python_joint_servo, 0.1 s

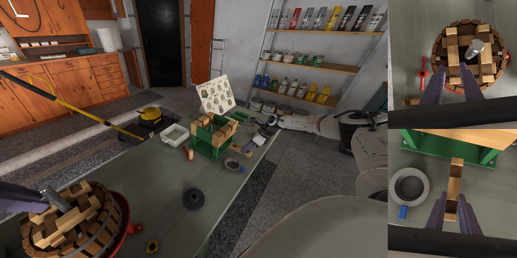R joints 63 74 -94 55 -57 44 -53, 477 -618 57, 37 12 -92, 32 -95 1, 23. L joints 70 46 -55 98 -93 92 -24, 507 176 287, 12 -34 -93, -95 -32 0, 31. Torso joints 393. Base. Head -34 37. Camera 143 -48 647, 67 -44 -60, -55 -83 0
right.servo_j([1.091, 1.291, -1.642, 0.967, -1.001, 0.776, -0.923])
right.gripper.move(0.023)
left.servo_j([1.222, 0.801, -0.958, 1.718, -1.618, 1.610, -0.414])
left.gripper.move(0.031)
torso.move(0.393)
base.move(0.000, 0.000, 0.000)
head.move(-0.585, 0.640)

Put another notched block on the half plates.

right.servo_j([1.184, 1.430, -1.663, 1.250, -1.182, 0.771, -0.701])
right.gripper.move(0.000)
left.servo_j([1.290, 0.817, -0.936, 1.725, -1.628, 1.656, -0.269])
